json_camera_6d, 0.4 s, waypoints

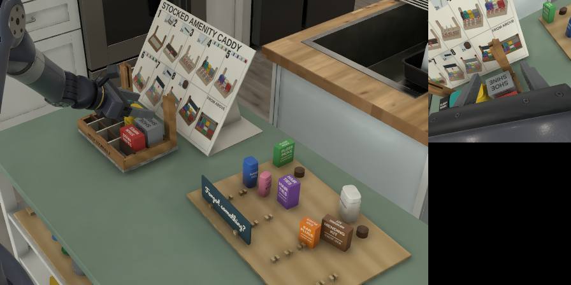R -178 -92 1494, 72 12 69, 52 57 -64, 72. Base. Camera 963, 0 -81 -59
{"arm": {"position": [-0.178, -0.092, 1.494], "rotation": [0.467, -0.816, -0.341, 0.519, 0.565, -0.641], "gripper": 0.072}, "base": [0.000, 0.000, 0.000]}

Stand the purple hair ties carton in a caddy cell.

{"arm": {"position": [-0.096, -0.093, 1.461], "rotation": [0.575, -0.535, -0.619, 0.126, 0.806, -0.579], "gripper": 0.072}, "base": [0.000, 0.000, 0.000]}
